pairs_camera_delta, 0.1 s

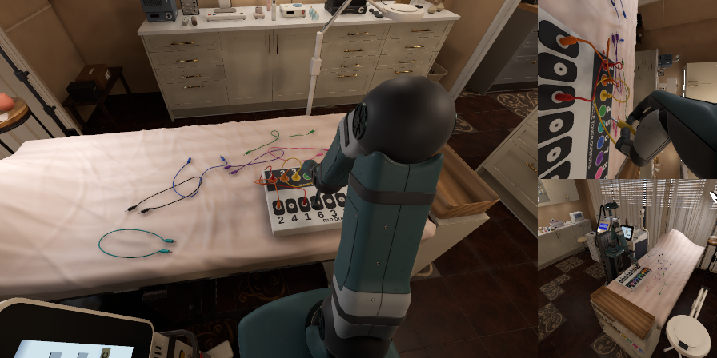R 183 -15 852, 52 17 84, -63 -59 51, 0, tips 19 37 106, 18 57 107, 7 45 63. Base. Head -12 49. Camera 798, 0 -66 -75

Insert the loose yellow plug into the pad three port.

position x=+45 y=+28 z=+2 rotation rx=+3.3 ry=+4.7 rz=-0.8 thumb thumb_x=+2 thumb_y=+21 thumb_z=-15 index index_x=+5 index_y=-19 index_z=-13 middle middle_x=+0 middle_y=+0 middle_z=+0 | base forward=+0 left=+0 turn_left=+0.0
